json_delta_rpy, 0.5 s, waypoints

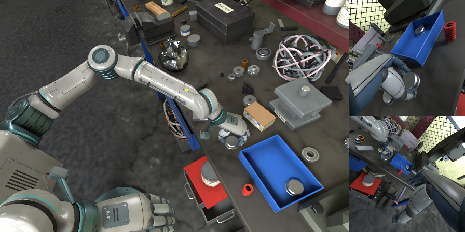R 490 0 241, 0 0 -100, 91 41 0, 93, tips 15 -10 122, 21 103 119, 4 105 123, -13 105 119, -28 101 98. L 697 306 25, 0 -1 -100, -100 0 0, 44, tips 15 -14 122, 24 -73 123, 6 -72 123, -9 -29 71, -17 -31 62. Camera 628 -43 683, -21 55 -81, 98 16 -14

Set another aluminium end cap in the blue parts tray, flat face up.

{"right": {"position": {"x": -0.4, "y": -0.2, "z": 0.1}}, "left": {"position": {"x": 45.3, "y": -32.4, "z": 63.0}, "rotation": {"roll": -0.3, "pitch": -5.5, "yaw": -0.8}, "grip": 0.31, "thumb": {"thumb_x": 0.1, "thumb_y": -4.9, "thumb_z": -1.2}, "index": {"index_x": -0.6, "index_y": 4.6, "index_z": -0.6}, "middle": {"middle_x": 0.0, "middle_y": 5.2, "middle_z": -1.2}, "ring": {"ring_x": -0.1, "ring_y": 0.4, "ring_z": -2.2}, "little": {"little_x": 0.9, "little_y": -0.7, "little_z": -0.9}}}
